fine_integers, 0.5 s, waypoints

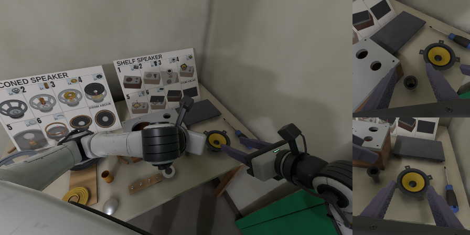R 453 -81 138, 59 49 -64, 64 -76 0, 68. L 438 69 151, 68 -9 -73, -6 -100 6, 63. Base. Head 18 46. Camera 147 25 536, 66 22 -72, 31 -95 0
45311,-8089,13822,-24545,-8981,-11463,6770,43842,6928,15075,28472,-493,11252,6262,0,0,0,3182,8008

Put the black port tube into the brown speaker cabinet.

45327,-8108,13794,-24549,-8982,-11474,6770,43740,7051,10232,30058,3311,10873,6262,-1,5,3,3166,8005
